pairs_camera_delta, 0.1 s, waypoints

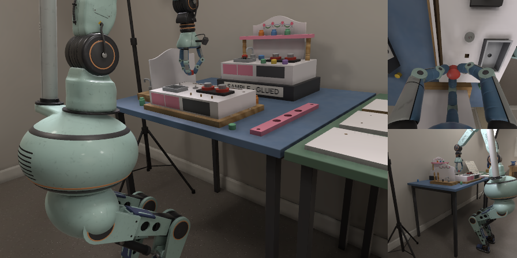R -12 -232 1191, 7 94 33, -97 15 -21, 20, tips 0 -16 146, 17 10 145, -16 10 146. Base. Camera 1060, -7 -94 -32

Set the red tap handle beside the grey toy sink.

position x=-34 y=+8 z=+0 rotation rx=-1.3 ry=-16.0 rz=-5.3 grip=-15 thumb thumb_x=+0 thumb_y=+18 thumb_z=-10 index index_x=-22 index_y=-13 index_z=-14 middle middle_x=+21 middle_y=-13 middle_z=-14 | base forward=-1 left=+0 turn_left=+0.0
